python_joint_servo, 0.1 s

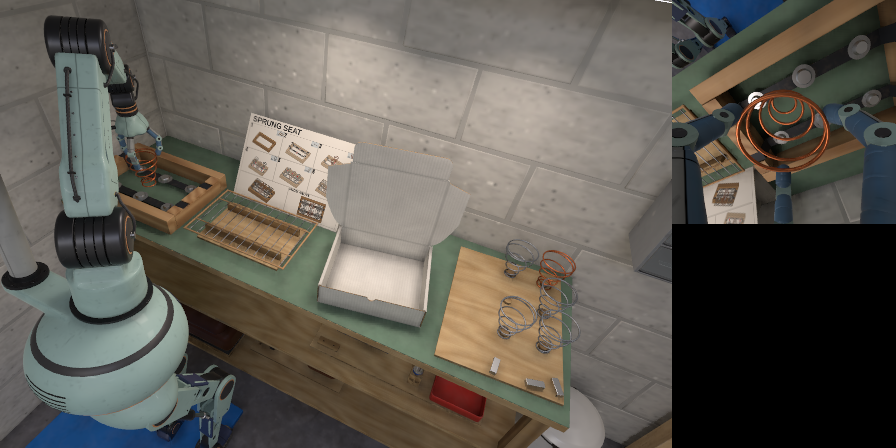R joints -41 28 95 -7 52 13, 385 335 976, 0 -1 -100, 85 53 0, 88, tips 0 -54 147, 45 25 147, -44 25 147. Torso joints 277. Base. Camera -363 -639 1715, 69 26 -67, 42 -91 7
arm.servo_j([-0.710, 0.480, 1.665, -0.122, 0.901, 0.228])
arm.gripper.move(0.088)
arm.move_thumb(0.000, -0.054, 0.147)
arm.move_index(0.045, 0.025, 0.147)
arm.move_middle(-0.044, 0.025, 0.147)
torso.move(0.277)
base.move(0.000, 0.000, 0.000)

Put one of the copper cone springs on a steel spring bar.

arm.servo_j([-0.691, 0.583, 1.512, -0.116, 0.948, 0.200])
arm.gripper.move(0.073)
arm.move_thumb(0.000, -0.051, 0.147)
arm.move_index(0.041, 0.023, 0.147)
arm.move_middle(-0.040, 0.022, 0.147)
